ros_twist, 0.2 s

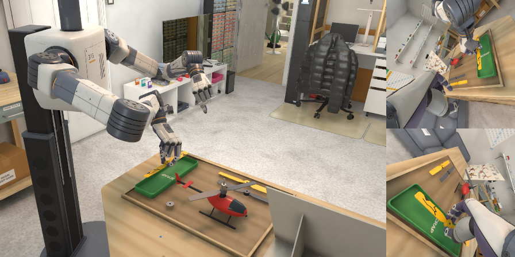R 424 -131 895, -13 -27 -96, 91 -41 -1, 14, tips 15 32 124, 24 62 125, 6 61 125, -10 43 56, -22 42 51. L 524 91 1020, 40 -13 -91, -11 98 -19, 16, tips 15 -25 124, 15 -69 125, 7 -43 73, -10 -41 65, -21 -39 59. Base. Camera 669 -1157 1521, -14 90 -42, 99 16 3

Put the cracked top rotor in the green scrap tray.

right_twist: {linear: {x: 0.000, y: 0.011, z: -0.065}, angular: {x: 0.00, y: 0.00, z: -0.05}}
right_gripper: {position: 0.000}
right_thumb: {thumb_x: 0.000, thumb_y: 0.000, thumb_z: 0.000}
right_index: {index_x: 0.000, index_y: 0.000, index_z: 0.000}
right_middle: {middle_x: 0.000, middle_y: 0.000, middle_z: 0.000}
right_ring: {ring_x: 0.000, ring_y: 0.000, ring_z: 0.000}
right_little: {little_x: 0.000, little_y: 0.000, little_z: 0.000}
left_twist: {linear: {x: 0.000, y: 0.000, z: 0.000}, angular: {x: 0.00, y: 0.00, z: 0.00}}
left_gripper: {position: 0.016}
left_thumb: {thumb_x: 0.000, thumb_y: 0.000, thumb_z: 0.000}
left_index: {index_x: 0.000, index_y: 0.000, index_z: 0.000}
left_middle: {middle_x: 0.000, middle_y: 0.000, middle_z: 0.000}
left_ring: {ring_x: 0.000, ring_y: 0.000, ring_z: 0.000}
left_little: {little_x: 0.000, little_y: 0.000, little_z: 0.000}
cmd_vel: {linear: {x: 0.000, y: 0.000}, angular: {z: 0.00}}
